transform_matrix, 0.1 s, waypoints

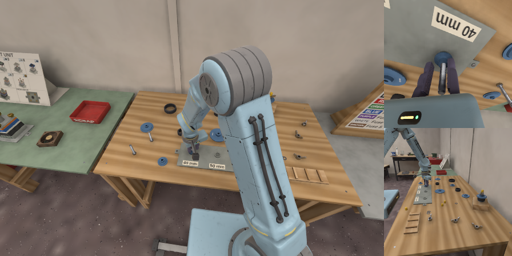R 418 251 35, -1 0 -100, -55 84 0, 29. Base. Camera 17 194 653, 65 8 -76, 12 -99 0
matrix: -0.836 -0.549 -0.006 0.418 -0.549 0.836 -0.001 0.251 0.005 0.003 -1.000 0.035; gripper: 0.029
base: 0.000 0.000 0.000

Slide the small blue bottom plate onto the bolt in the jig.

matrix: -0.840 -0.543 -0.006 0.418 -0.543 0.840 -0.001 0.251 0.005 0.003 -1.000 0.035
